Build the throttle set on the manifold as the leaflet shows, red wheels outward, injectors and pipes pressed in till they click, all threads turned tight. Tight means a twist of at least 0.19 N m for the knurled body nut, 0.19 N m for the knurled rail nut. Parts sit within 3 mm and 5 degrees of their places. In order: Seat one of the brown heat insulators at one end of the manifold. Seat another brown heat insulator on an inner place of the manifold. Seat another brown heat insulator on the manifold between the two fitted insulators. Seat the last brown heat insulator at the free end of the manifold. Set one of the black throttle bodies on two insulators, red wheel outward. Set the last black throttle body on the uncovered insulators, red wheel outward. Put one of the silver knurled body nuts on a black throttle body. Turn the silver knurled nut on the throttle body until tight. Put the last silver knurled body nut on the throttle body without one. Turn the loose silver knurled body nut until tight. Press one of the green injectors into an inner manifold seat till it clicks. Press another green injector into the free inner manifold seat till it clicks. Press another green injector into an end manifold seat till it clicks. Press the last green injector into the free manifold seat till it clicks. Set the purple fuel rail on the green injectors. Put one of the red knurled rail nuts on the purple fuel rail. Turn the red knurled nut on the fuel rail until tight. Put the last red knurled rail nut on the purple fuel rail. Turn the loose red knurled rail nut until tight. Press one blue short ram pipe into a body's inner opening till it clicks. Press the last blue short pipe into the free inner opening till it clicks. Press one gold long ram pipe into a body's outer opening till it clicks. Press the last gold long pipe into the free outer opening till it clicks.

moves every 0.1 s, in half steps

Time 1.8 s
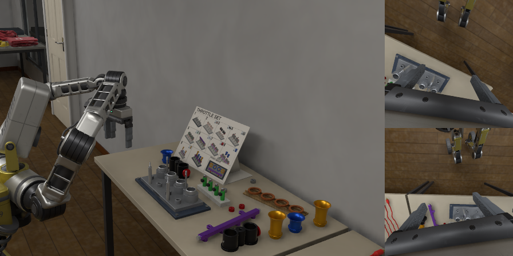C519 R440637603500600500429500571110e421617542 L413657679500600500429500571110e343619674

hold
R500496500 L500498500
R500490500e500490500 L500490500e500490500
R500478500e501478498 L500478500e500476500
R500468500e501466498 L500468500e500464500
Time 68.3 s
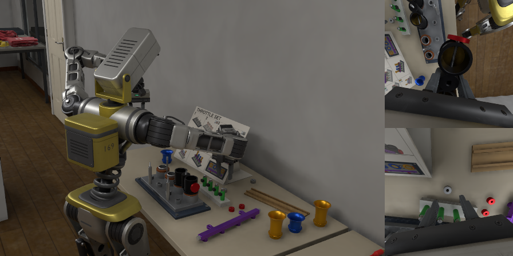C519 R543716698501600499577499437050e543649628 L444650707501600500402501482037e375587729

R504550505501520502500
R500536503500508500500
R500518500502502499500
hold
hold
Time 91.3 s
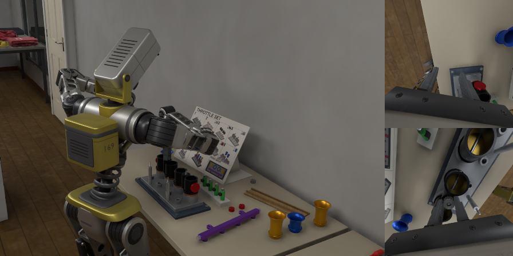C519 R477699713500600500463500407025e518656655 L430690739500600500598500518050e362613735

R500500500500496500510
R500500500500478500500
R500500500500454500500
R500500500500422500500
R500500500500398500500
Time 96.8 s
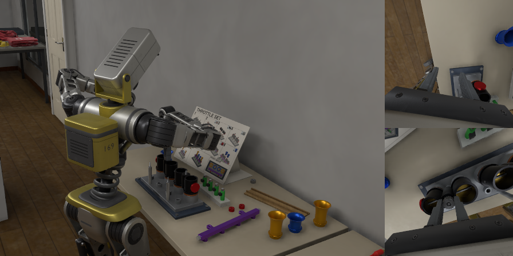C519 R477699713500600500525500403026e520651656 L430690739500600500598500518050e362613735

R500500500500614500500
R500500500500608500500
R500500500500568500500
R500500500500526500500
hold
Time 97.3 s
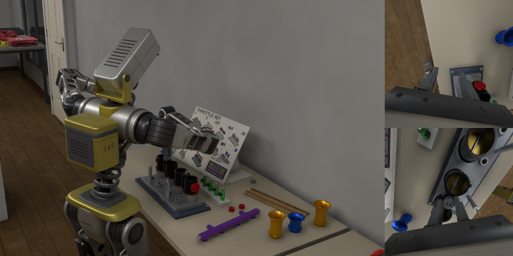C519 R477699713500600500463500407026e519655656 L430690739500600500598500518050e362613735

hold
R500500500500476500510
R500500500500450500509
R500500500500422500500
R500500500500398500500
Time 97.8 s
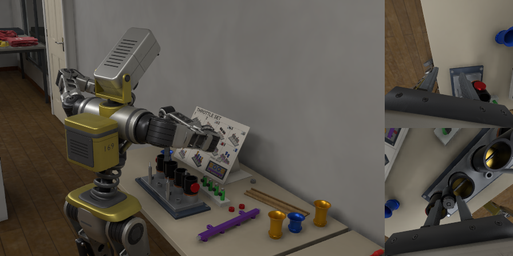C519 R477699713500600500506500400035e520653656 L430690739500600500598500518050e362613735

R500500500500388500500
R500500500500386500500
R500500500500384500500
R500500500500384500500
R502500499500384500500
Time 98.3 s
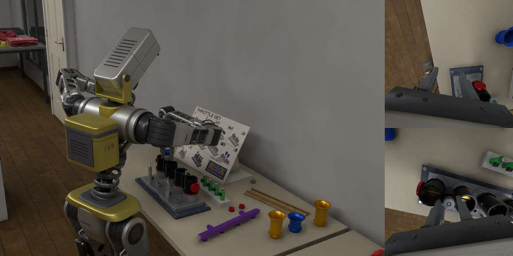C519 R477699713500600500591500458035e521648657 L430690739500600500598500518050e362613735

R500500500500384500500
R500500500500384500500e503492500
R500500500500386500500
R500500500500386500500
R500500500500384500500
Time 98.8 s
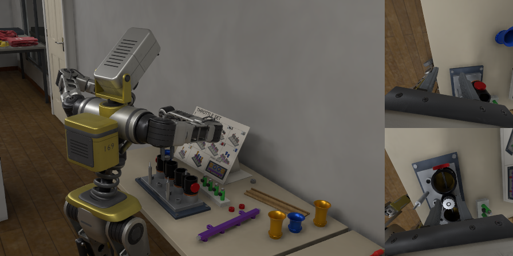C519 R477699713500600500580500559035e523644657 L430690739500600500598500518050e362613735

R499500498497384500500
R500498500500384500500
R500500500500384500500
R500500500500384500500
R498500501498384501500
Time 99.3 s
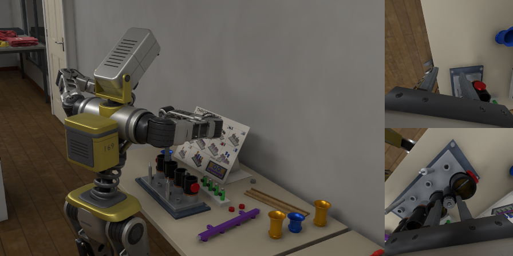C519 R477699713500600500485500599035e523640658 L430690739500600500598500518050e362613735

R500500500498384501500
R500500500500386500500
R500500500500386500500
R500500500500384500500
R500500500500384500500
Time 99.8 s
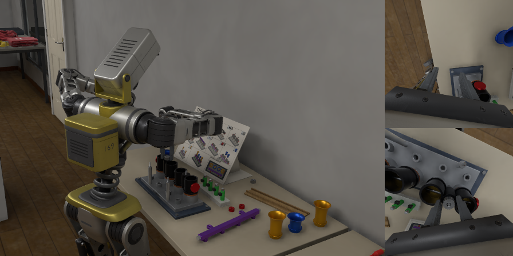C519 R477699713500600500406500534035e523637658 L430690739500600500598500518050e362613735

R500500500500384500500
R500500500499392498500
R500500500499432498500
hold
hold
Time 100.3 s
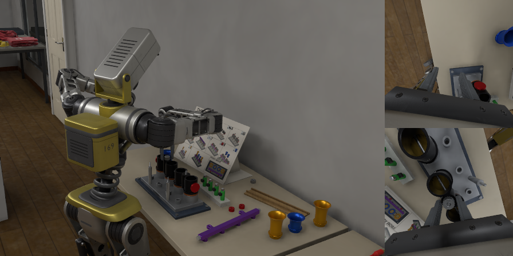C519 R477699713501600500404501473035e523636659 L430690739500600500598500518050e362613735

R500500500500500500500
hold
R500500500500504500465
R500500500500522500500
R500500500500546500500
R500500500501576502500
R500500500501602502500
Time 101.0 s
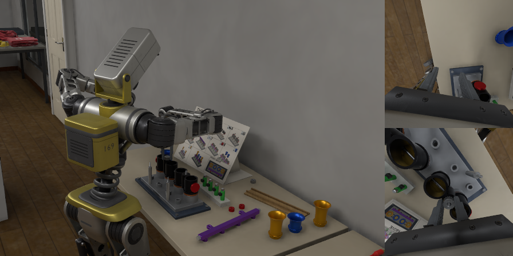C519 R477699713501600500400501506025e523636659 L430690739500600500598500518050e362613735

R500500500500614500500
R500500500500616500500e497516500
R500500500500614500500
R500500500500614500500
R500500500500616500500
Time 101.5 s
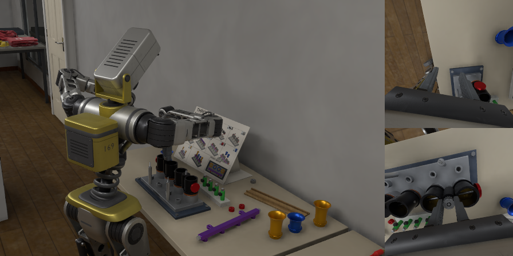C519 R477699713500600500456500590025e523639658 L430690739500600500598500518050e362613735

R500500500502616499500
R500500500502616499500
R500500500500610500500
R500500500500584500500
R500500500500556500500
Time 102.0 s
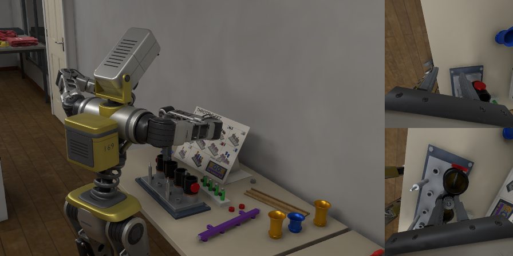C519 R477699713500600499550500586025e523642658 L430690739500600500598500518050e362613735

R500500500500542500500
R500500500502538499500
R500500500502538499500
R500500500500542500500
R500500500500568500500
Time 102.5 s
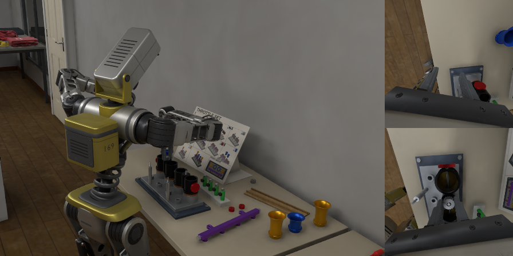C519 R477699713500600499579500561025e522643658 L430690739500600500598500518050e362613735

R500500500502592499500
R500500500502582499500
R500500500502556499500
R500500500500540500500
R500500500500538500500e498512497
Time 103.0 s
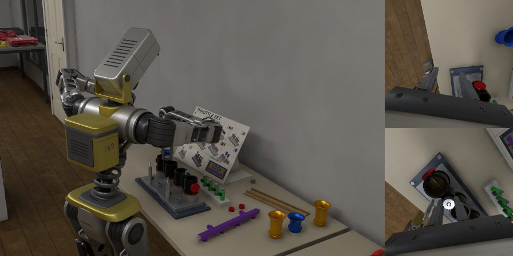C519 R477699713500600500600500503025e522645657 L430690739500600500598500518050e362613735

R500500500500538500500
R500500500500544500500
R499500498502570499500
R499500498502598499500
R499500498500612500500
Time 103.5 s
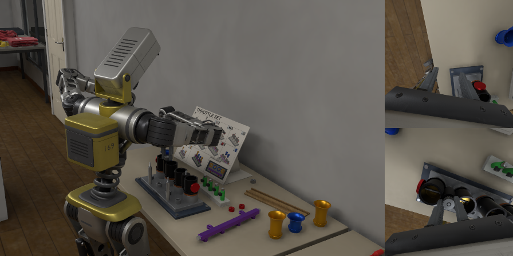C519 R477699713500600500585500447025e521648657 L430690739500600500598500518050e362612735

R499500498500614500500
R499500498500614500500
R499500498500616500500
R499500498500616500500
R500500500500608500500
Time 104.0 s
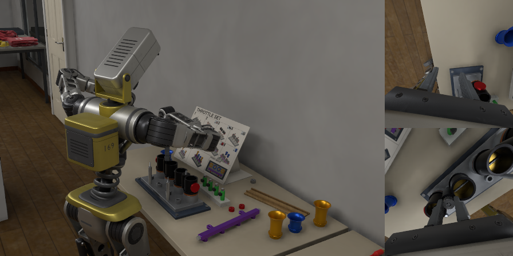C519 R477699713501600500494500400025e519653656 L430690739500600500598500518050e362612735

R500500500500568500500
hold
R500500500500504500500
hold
hold
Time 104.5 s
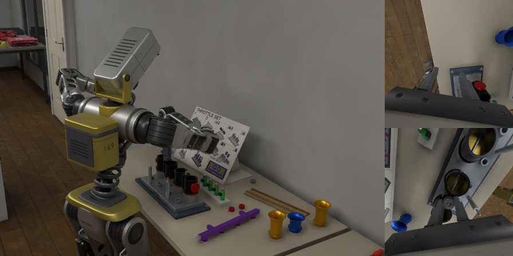C519 R477699713501600500464500407025e519655656 L430690739500600500598500518050e362612735

R500500500500478500510
R500500500500454500500
R500500500500426500500
R500500500500402500500
R500498500498390501500
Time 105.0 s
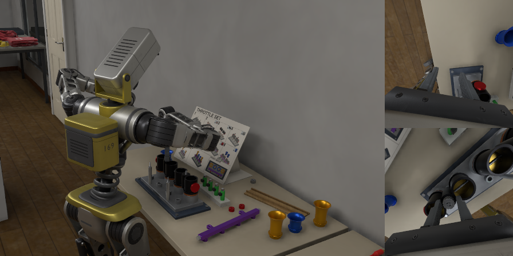C519 R477699713501600500515500401035e520652656 L430690739500600500598500518050e362612735

R500500500498388501500
R500500500500390500500
R500500500500390500500
R500500500500388500500e504490502
R500500500500388500500
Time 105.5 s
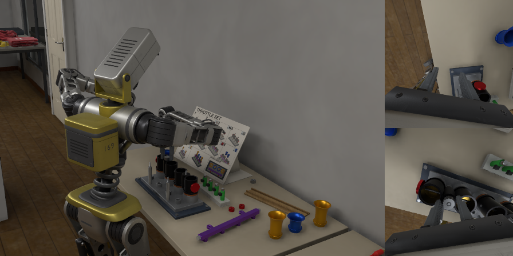C519 R477699713501600500593499463035e522647657 L430690739500600500598500518050e362613735

R500500500500388500500
R500498500498388501500
R500500500498390501500
R500500500500390500500
R500500500500388500500
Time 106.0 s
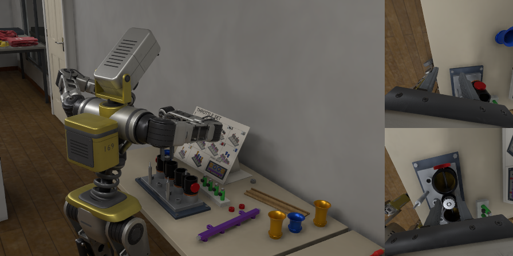C519 R477699713501600500579500561035e522643658 L430690739500600500598500518050e362613735

R500500500500388500500
R500500500498388501500
R500500500498388501500
R500500500500390500500
R500500500500390500500
